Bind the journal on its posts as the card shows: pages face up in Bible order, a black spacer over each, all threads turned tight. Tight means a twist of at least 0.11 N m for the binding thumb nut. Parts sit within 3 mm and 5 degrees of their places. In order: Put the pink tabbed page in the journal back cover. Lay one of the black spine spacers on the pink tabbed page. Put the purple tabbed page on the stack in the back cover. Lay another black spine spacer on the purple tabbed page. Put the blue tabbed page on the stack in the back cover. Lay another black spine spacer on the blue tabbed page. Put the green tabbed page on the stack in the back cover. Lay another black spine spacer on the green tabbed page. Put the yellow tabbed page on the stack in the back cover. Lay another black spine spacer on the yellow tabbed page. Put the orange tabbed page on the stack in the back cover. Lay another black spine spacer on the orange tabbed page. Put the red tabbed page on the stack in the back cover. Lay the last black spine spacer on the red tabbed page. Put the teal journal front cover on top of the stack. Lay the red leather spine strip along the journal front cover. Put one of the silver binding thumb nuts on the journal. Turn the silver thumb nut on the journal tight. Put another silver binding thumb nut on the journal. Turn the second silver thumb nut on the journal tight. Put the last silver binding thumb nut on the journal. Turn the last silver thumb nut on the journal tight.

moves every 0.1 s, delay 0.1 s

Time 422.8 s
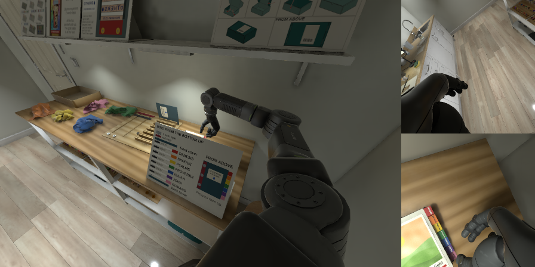C538 R506617398445583501583555502028t515525624i523568626m506568626r490540566l478539559e569568345 L381570216500600500596500471096t515512623i521394624m504394625r487393622l472396602e397554137 E457539

L498500501 B517507500
B524509500
B531511500
B537513500
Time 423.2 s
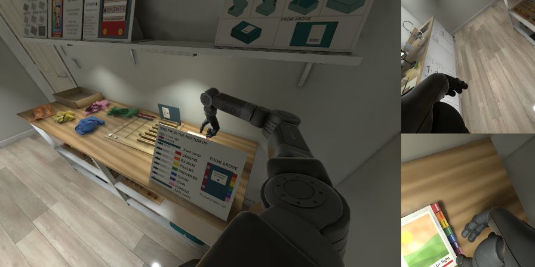C538 R505617399445583501583555502028t515525624i523568626m506568626r490540566l478539559e567568346 L381570216499600500596501471096t515512623i521394624m504394625r487393622l472396602e396554138 E457539

B543516500
B548518500
B553519499
B556520499
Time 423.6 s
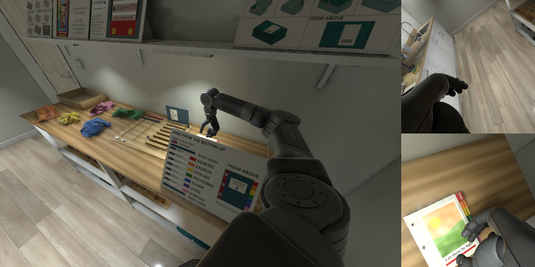C538 R506617398445583501583555502028t515525624i523568626m506568626r490540566l478539559e568568346 L381570216500600500596500471096t515512623i521394624m504394625r487393622l472396602e396554137 E457539

B559522500
B562523500
B564524500
B565524500
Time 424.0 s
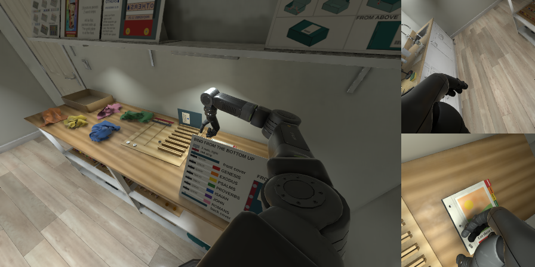C538 R506617398445583501583555502028t515525624i523568626m506568626r490540566l478539559e569568345 L381570216500600500596500471096t515512623i521394624m504394625r487393622l472396602e397554137 E457539

B566524500
B565524499
B564523499
B562523500
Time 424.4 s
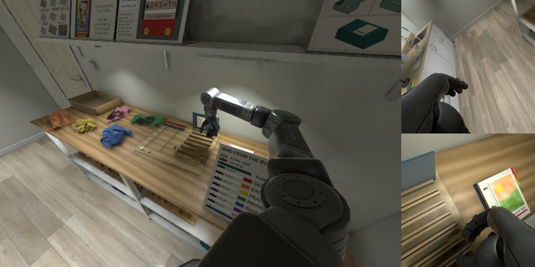C538 R506618398445584501584555501028t515525624i523568626m506568626r490540566l478539559e569568345 L382570216500600500596500471096t515512623i521394624m504394625r487393622l472396602e397554137 E457539

B559522500
B555520500
B550518500
B546517500
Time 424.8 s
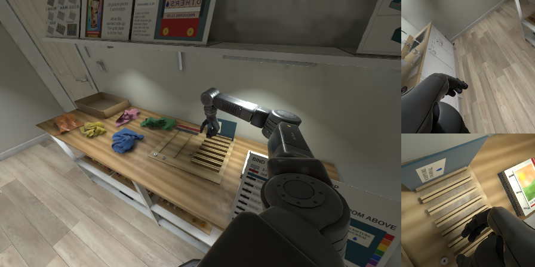C539 R506618398445584501584555501028t515525624i523568626m506568626r490540566l478539559e570568345 L382570216500600500596500471096t515512623i521394624m504394625r487393622l472396602e398554137 E457539

B540515500
B534513500
B529511500
B522508500
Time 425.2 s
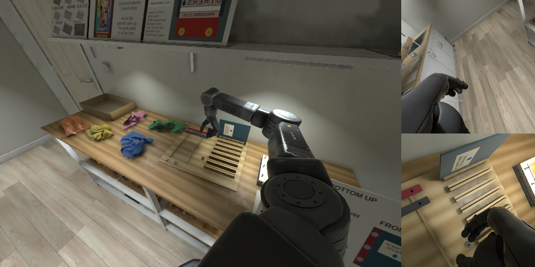C539 R507618398445584501584555501028t515525624i523568626m506568626r490540566l478539559e570568345 L382570216500600500596500471096t515512623i521394624m504394625r487393622l472396602e398554136 E457539

B515505500
B508503500
hold
hold
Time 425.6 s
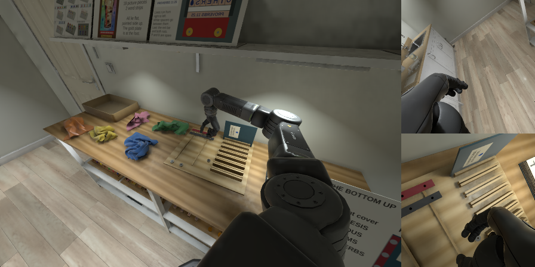C539 R507618398445584501584555501028t515525624i523568626m506568626r490540566l478539559e570568345 L382570216500600500596500471096t515512623i521394624m504394625r487393622l472396602e398554136 E457539

hold
hold
hold
R498501506500499499500
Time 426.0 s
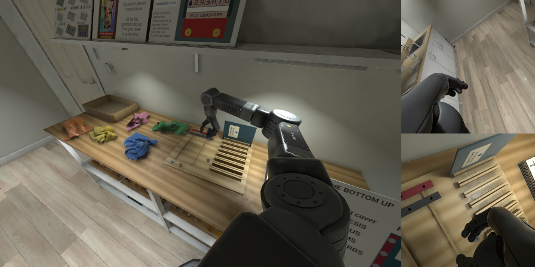C538 R506617398445583501583555501028t515525624i523568626m506568626r490540566l478539559e569568346 L381570216500600500596500471096t515512623i521394624m504394625r487393622l472396602e397554137 E457539

R497502511501497499500
R497504515502493497500
R497506516503489494500
R496507516504486493500
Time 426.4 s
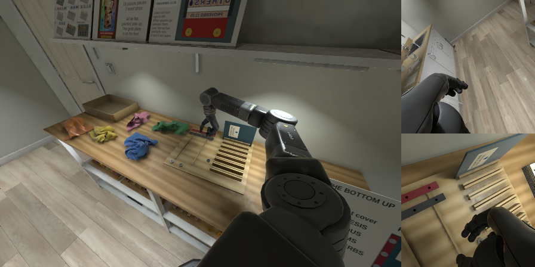C538 R506618402446584499584553506028t515525624i523568626m506568626r490540566l478539559e566569346 L381570216500600500596500471096t515512623i521394624m504394625r487393622l472396602e397554137 E457539

R495507516505484492500
R495508516506483492500
R495508516506483492500
R496508517506484492500
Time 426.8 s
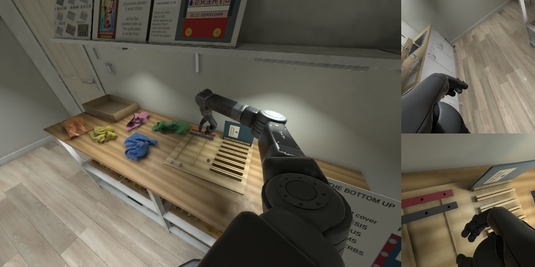C538 R504622408457590494586543527028t515525624i523568626m506568626r490540566l478539559e559570348 L382570216500600500596500471096t515512623i521394624m504394625r487393622l472396602e397554137 E457539

R496508518505484492500
R495509519505483492500
R495510520505483492500
R495510519506484492500
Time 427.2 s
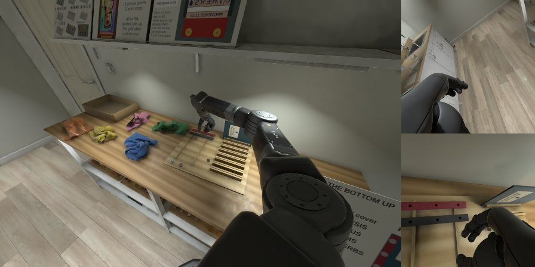C538 R503626415469595491581531550028t515525624i523568626m506568626r490540566l478539559e553571350 L382570216500600500596500471096t515512623i521394624m504394625r487393622l472396602e397554137 E457539

R495509518506484492500
R495509517506483492500
R496508517506483492500
R496508516505483492500
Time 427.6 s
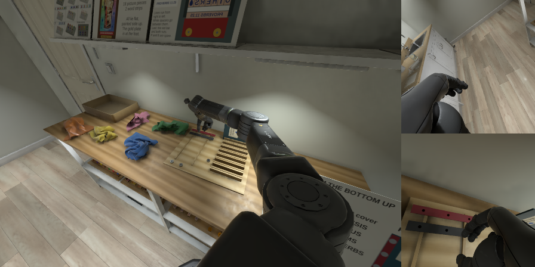C538 R502630423482598492570518569028t515525624i523568626m506568626r490540566l478539559e547572350 L382570216500600500596500471096t515512623i521394624m504394625r487393622l472396602e397554137 E457539

R496508515505484492500
R495509513505484493500
R497512512505485493500
R498518509504488495500e493505500
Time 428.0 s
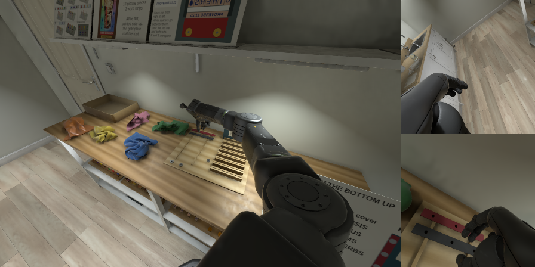C538 R500634429494600496553507585028t515525624i523568626m506568626r490540566l478539559e542574351 L382570216500600500596500471096t515512623i521394624m504394625r487393622l472396602e397554137 E457539

R498523506503492496500
R500521503502496498500
R500515501
hold
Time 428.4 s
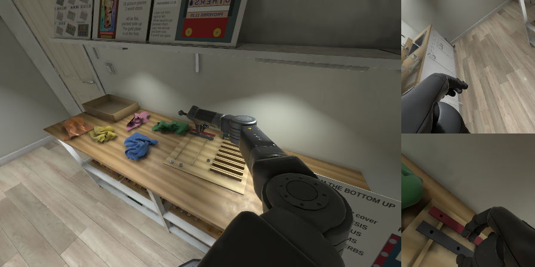C538 R500642433500600499542500591028t515525624i523568626m506568626r490540566l478539559e539576350 L382570216500600500596500471096t515512623i521394624m504394625r487393622l472396602e397554137 E457539

R500501499
hold
hold
hold
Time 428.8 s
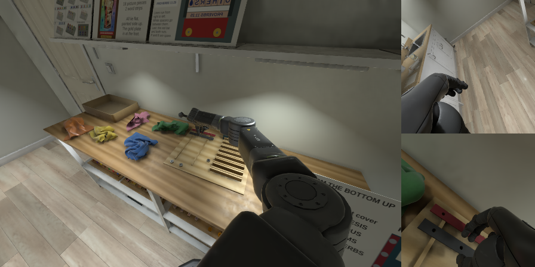C538 R500644433500600500542500591028t515525624i523568626m506568626r490540566l478539559e538577350 L382570216500600500596500471096t515512623i521394624m504394625r487393622l472396602e397554137 E457539

hold
hold
R501499500
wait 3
R502504499
R504509499
R504511500
R503509500500499501500
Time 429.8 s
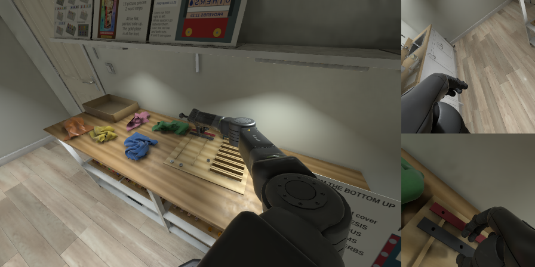C538 R501646432500600500542500591028t515525624i523568626m506568626r490540566l478539559e539578350 L382570216500600500596500471096t515512623i521394624m504394625r487393622l472396602e397554137 E457539

R501505498
R500502497
R498500496
R499499496
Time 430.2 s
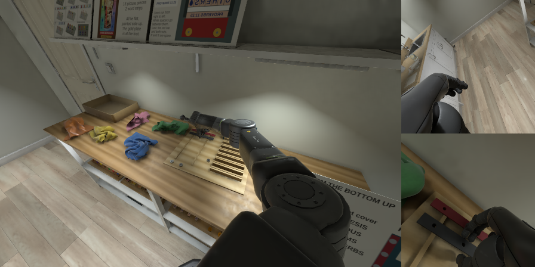C538 R501649432500600500541500591028t515525624i523568626m506568626r490540566l478539559e539579349 L382570216500600500596500471096t515512623i521394624m504394625r487393622l472396602e397554137 E457539

R499499497
hold
R500500500
R501501501
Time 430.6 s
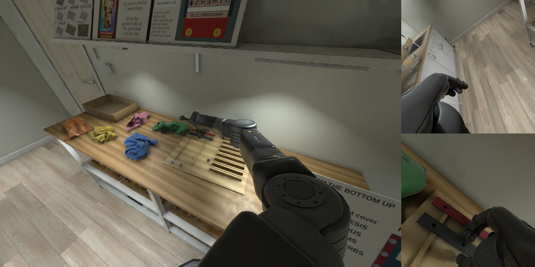C538 R501649431500600500541500591028t515525624i523568626m506568626r490540566l478539559e540579349 L382570216500600500596500471096t515512623i521394624m504394625r487393622l472396602e397554137 E457539

R501502501
R501502501
hold
hold
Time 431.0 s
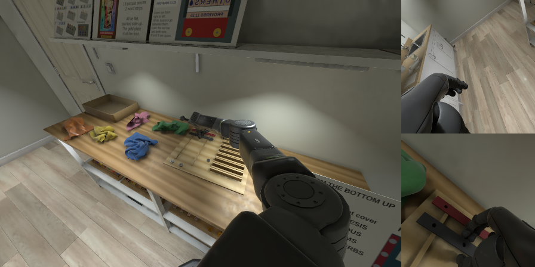C538 R501650431500600500541500591028t515525624i523568626m506568626r490540566l478539559e539580349 L382570216500600500596500471096t515512623i521394624m504394625r487393622l472396602e397554137 E457539

R500499500
Rt500505500i500494500m500494500
hold
Ri500493500m500494500
Rt500499500i500493499m500494499
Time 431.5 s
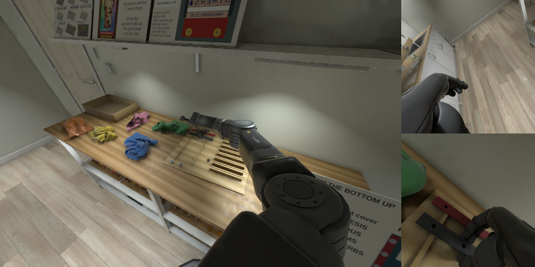C538 R501650432500600500541500591020t515528625i523563626m506563626r490540566l478539559e539580349 L382570216500600500596500471096t515512623i521394624m504394625r487393622l472396602e397554137 E457539

Rt501504499i500497499m500498499
Rt501510497i500497498m500497498r500500498l501500498
Rt502515496i499497498m500498498r500500497
Rm500496498l501500497
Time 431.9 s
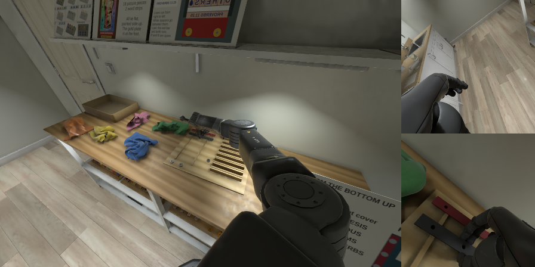C538 R501650432500600500541500591018t515529624i524562625m507562625r490540564l479539558e539580349 L382570216500600500596500471096t515512623i521394624m504394625r487393622l472396602e397554137 E457539

Ri499494498r500500497
Rt501510498m499494498r500500497l500500498
Rl500500498
Ri499494499r500500497l500500498
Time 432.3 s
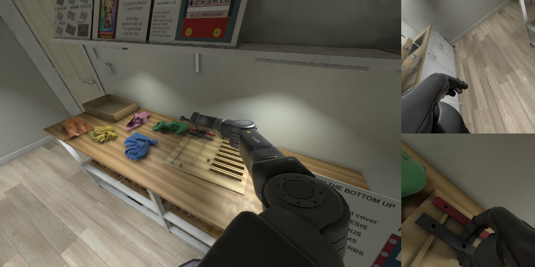C538 R501650432500600500541500591018t515529624i524562625m506562625r490540561l479540556e539580349 L382570216500600500596500471096t515512623i521394624m504394625r487393622l472396602e397554137 E457539

hold
Rt501512497m500495498r500501497l500501498
R501493499
R502486498500499500500
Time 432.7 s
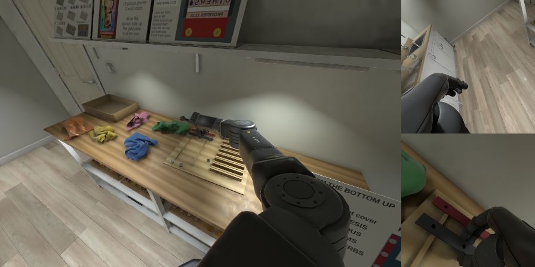C538 R501650432500600500541500591018t515529624i524562626m506562625r490540558l479540553e539580349 L382570216500600500596500471096t515512623i521394624m504394625r487393622l472396602e397554137 E457539

R508476492500495500500r499501498l500501498
R516471483500490499500
R526476474500486499500e561479493
R532485467500482500500r500502499
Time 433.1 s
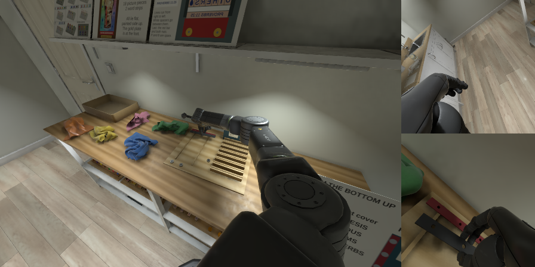C539 R505641427500600501533499595018t515529624i524562626m506562625r490541556l478541551e550576349 L382570216500600500596500471096t515512623i521394624m504394625r487393622l472396602e398554137 E457539

R536493464500480500500
R537495464499480500500
R538495466499480500500
R539495467499480500500
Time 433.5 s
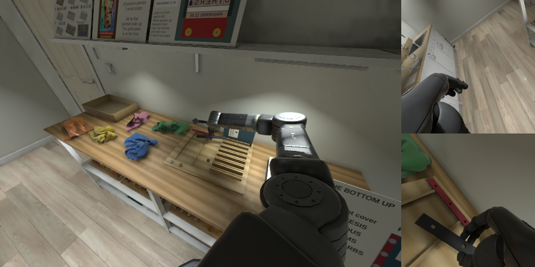C538 R519637414501600501506499600018t515529624i524562626m506562625r490543556l478541551e574568343 L381570216500600500596500471096t515512623i521394624m504394625r487393622l472396602e397554137 E457539

R540495468499480500500
R541495469499480500500
R542495470499480500500
R543495470499480500500
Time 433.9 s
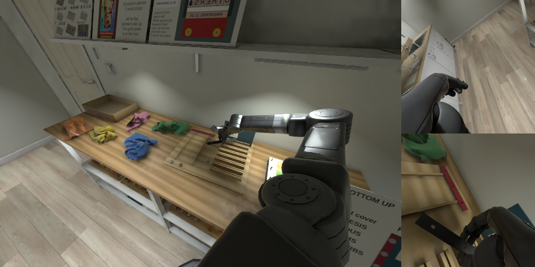C538 R537635400501600501475499597018t515529624i524562626m506562625r490543556l478541551e597556327 L381570216500600500596500471096t515512623i521394624m504394625r487393622l472396602e397554137 E457539

R544495470499480500500
R543495471499480501500e522471466
R539496475499482501500e516474471
R534495480500485500500e512483476
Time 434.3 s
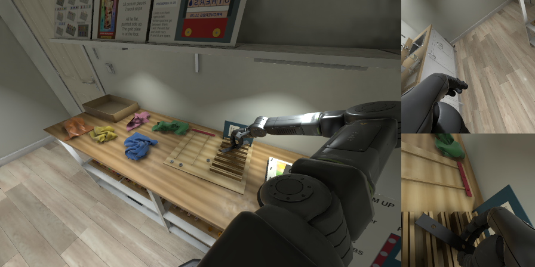C538 R553634389500600500453500588018t515529624i524562626m506562625r490543556l478541551e604547317 L381570216500600500596500471096t515512623i521394624m504394625r487393622l472396602e397554137 E457539

R533495481500486499500e515496472
R534496479500485500500e519510466
R536496476499483500500
R538495474499481500500
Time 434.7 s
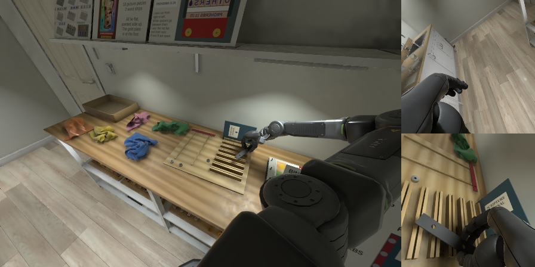C538 R567632381500600501436500577018t515529624i524562626m506562625r490543556l478541551e610544305 L381570216500600500596500471096t515512623i521394624m504394625r487393622l472396602e397554137 E457539

R539495472499480500500
R539496472500480501500t500512497i499494498m500496499e511523466
R538498474500481500500e508522472 Le500500500
R532505479499484500500
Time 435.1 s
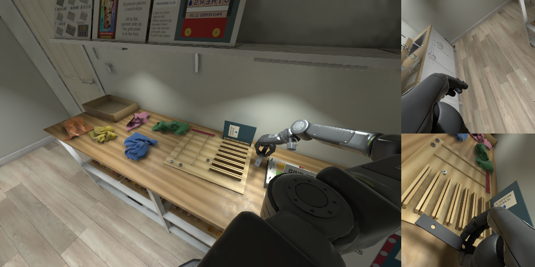C538 R583630370499600501418499557018t514530624i524562626m506562625r490543556l478541551e616551290 L381570216500600500596500471096t515512623i521394624m504394625r487393622l472396602e396554137 E457539

R524513484499488499500
R513517491499493499500
R505513497
R501506499500499500500
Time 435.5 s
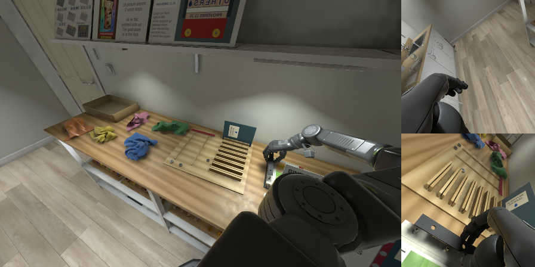C538 R591636364500600500411500545018t514530624i524562625m506563626r490543556l478541551e617559286 L381570216500600500596500471096t515512623i521394624m504394625r487393622l472396602e396554137 E457539

hold
R499499500
hold
Rt502511497m500495498
hold
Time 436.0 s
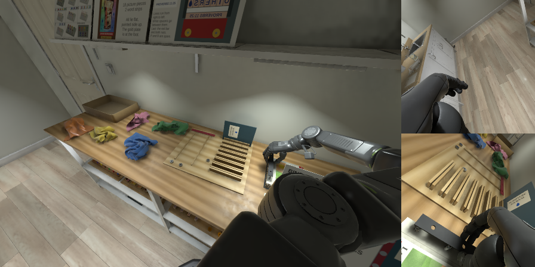C538 R592637364499600500410499545018t514530624i524562626m506563626r490543556l478541551e617559286 L381570216500600500596500471096t515512623i521394624m504394625r487393622l472396602e396554137 E457539

hold
R498499501
hold
hold
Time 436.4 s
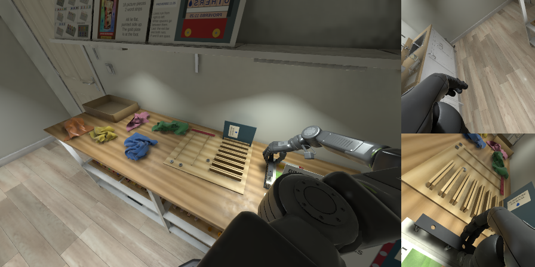C538 R591637364499600500410499545018t514530624i524562626m507563626r490543556l478541551e617559286 L381570216500600500596500471096t515512623i521394624m504394625r487393622l472396602e396554137 E457539

hold
Re501496502
Re499489506
Re498482509
Re498479510 Le501501499
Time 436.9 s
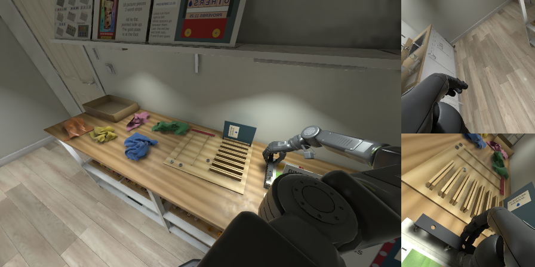C538 R591637364499600500410499544018t514530624i524562626m507563626r490543556l478541551e617558287 L381570216500600500596500471096t515512623i521394624m504394625r487393622l472396602e396554137 E457539

Re497480510
hold
Rt503511497
hold
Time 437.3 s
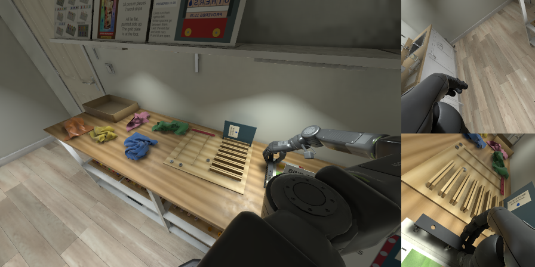C538 R591637364500600500410500545018t514530624i524562626m507563626r490543556l478541551e616550290 L381570216500600500596500471096t515512623i521394624m504394625r487393622l472396602e396554137 E457539

hold
R498501494500500499500
R498503489500501498500
R498503486501502498500
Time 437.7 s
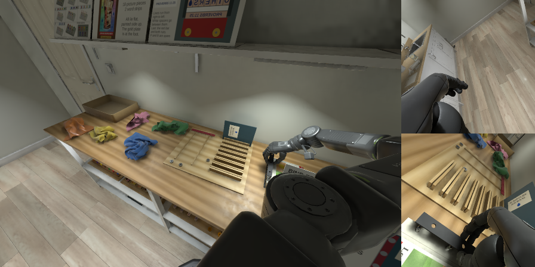C538 R591637363500600500411500545018t516530624i524562626m507562626r490543556l478541551e616550290 L381570216500600500596500471096t515512623i521394624m504394625r487393622l472396602e396554137 E457539

R497502488
R498501493
hold
R499501501
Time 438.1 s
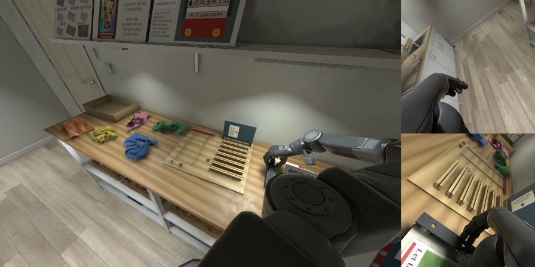C538 R591638359502600501411501546018t516530624i524562626m507562626r490543556l478541551e617549286 L381570216500600500596500471096t515512623i521394624m504394625r487393622l472396602e396554138 E457539

R499502501
R499502500
R499501500
R499502500t500511497
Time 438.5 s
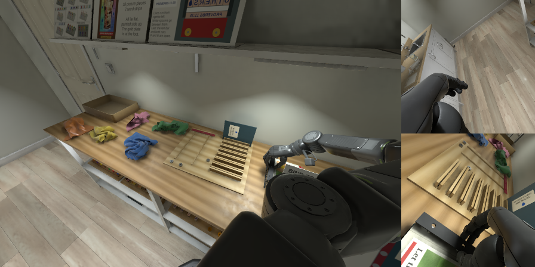C538 R591639359501600501411501546018t516530624i524562626m507562626r490543556l478541551e617549286 L381570216500600500596500471096t515512623i521394624m504394625r487393622l472396602e396554138 E457539

R499502501
R499502501
R499502500
R499501500
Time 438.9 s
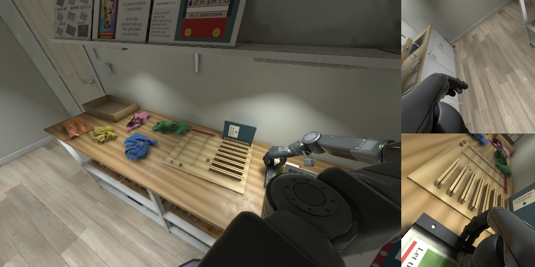C538 R591640359501600501411501546018t515530624i524562626m507563626r490543556l478541551e617550286 L381570216500600500596500471096t515512623i521394624m504394625r487393622l472396602e396554138 E457539

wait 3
R499500501t501508498i499496499
Rt500503499i500499499m500499499
Rt500499500i500501500m500501500
Rt500499500i500501500m500502500
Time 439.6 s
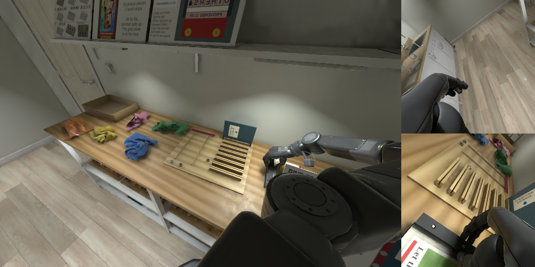C538 R591641359501600501411501546018t515529624i523562626m507563626r490543556l478541551e617550287 L381570216500600500596500471096t515512623i521394624m504394625r487393622l472396602e396554138 E457539

Rt500498500i500502500m500502500
Rt500498500i500503500m500502500
Rt500496500i500505500m500505500r500499501l500499501
Rt500498500r500499502l501498503
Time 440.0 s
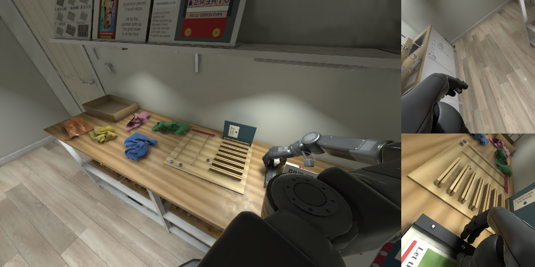C538 R591641359501600501411501546024t514527624i524566625m507565626r490543556l478541551e617550287 L381570216500600500596500471096t515512623i521394624m504394625r487393622l472396602e396554138 E457539

Rr500498506l501498505
Rr500499504l500499503
Rl500500502
Rr500498503l500500502
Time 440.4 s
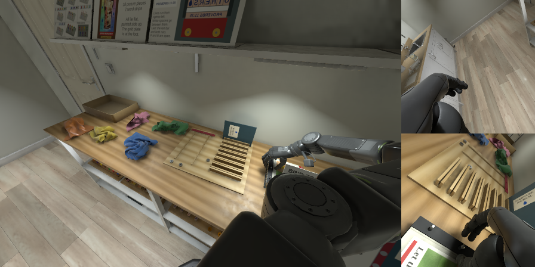C538 R591641359501600501411501546029t514525624i524569626m507569626r490541560l479539555e617550287 L381570216500600500596500471096t515512623i521394624m504394625r487393622l472396602e396554138 E457539

Rr500498503
Rr500499503
Rr500500502l501500502
hold
Rr500501502
Rl500500501e502509493
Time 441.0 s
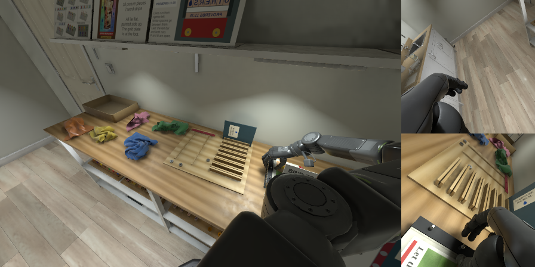C538 R591641359501600501411501546029t514525624i524569626m507569626r490539565l479539558e617550287 L381570216500600500596500471096t515512623i521394624m504394625r487393622l472396602e396554138 E457539

Re503516488
Re503520487
Re502518489
hold
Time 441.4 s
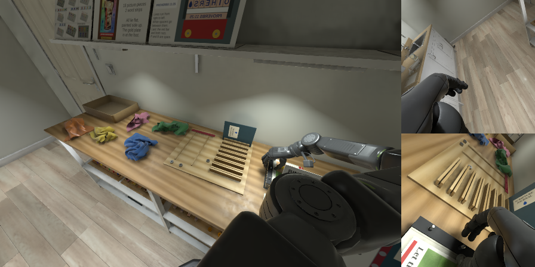C538 R591642359501600501411501546029t514525624i524569626m507569626r490540566l479539559e618556283 L381571216500600500596500471096t515512623i521394624m504394625r487393622l472396602e397554137 E457539

hold
hold
hold
R499493500
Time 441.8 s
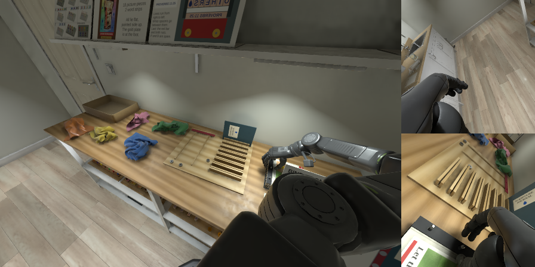C538 R591641359501600501411501546029t514525624i524569626m507569626r490540566l479539559e618558282 L381570216500600500596500471096t515512623i521394624m504394625r487393622l472396602e396554138 E457539

R498485501500501500500t501503500i500497500m500496500
R497473503500503499500t501505500i500494500m500494500
R495465507501506498500
R490467514501511497500t500504500i500495500m500495500
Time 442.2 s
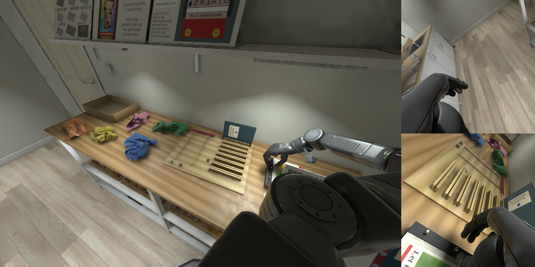C538 R590632360503600502413502550020t515529624i524564626m507564626r490540566l479539559e618553280 L381570216500600500596500471096t515512623i521394624m504394625r487393622l472396602e396554137 E457539

R487475519501516496500t500501500i500499500m499498500
R485482522502519496500t500506498i500496498m499496498r500500499l500500499
R485485523502519496500t499500500i500499500m500499500r499500500l500500501
R485486523502519496500t500505499i500496499m500496499r500500499l500500499
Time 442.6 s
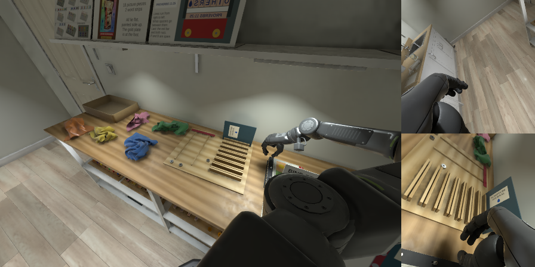C538 R586624367508600502426504567013t515533623i524561625m506561625r490540566l479539559e617545283 L381570216500600500596500471096t515512623i521394624m504394625r487393622l472396602e396554138 E457539

R484486523502519496500t501510497i499495499m500495498r500500497l501500498
R483486524503518496500t500499501i500501500m500501500r500500501l501500500
R482487524503518495500t500496501e476461532
R481488523502518496500t499494502r500500502l500500502
